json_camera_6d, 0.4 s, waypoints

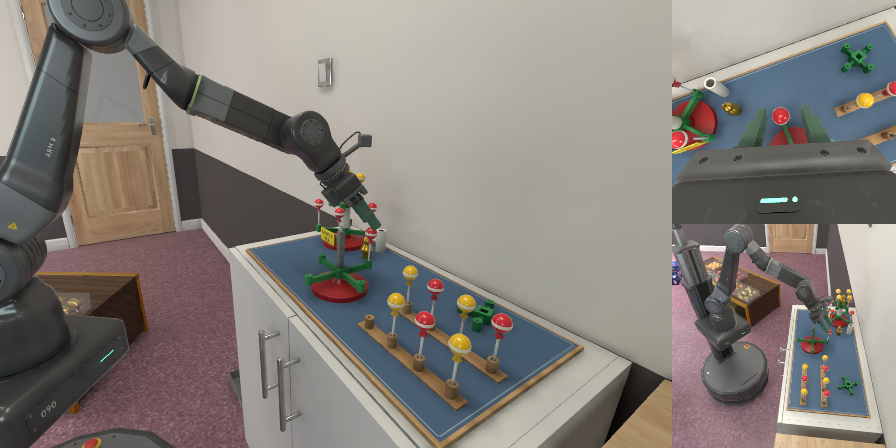R 71 -9 736, 58 71 40, 27 29 -92, 47. Base. Camera 378, 2 -95 -32
{"arm": {"position": [0.071, -0.009, 0.736], "rotation": [0.771, -0.636, 0.024, 0.269, 0.291, -0.918], "gripper": 0.047}, "base": [0.000, 0.000, 0.000]}

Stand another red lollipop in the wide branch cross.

{"arm": {"position": [0.102, -0.003, 0.663], "rotation": [0.803, -0.587, -0.104, 0.098, 0.302, -0.948], "gripper": 0.044}, "base": [0.000, 0.000, 0.000]}
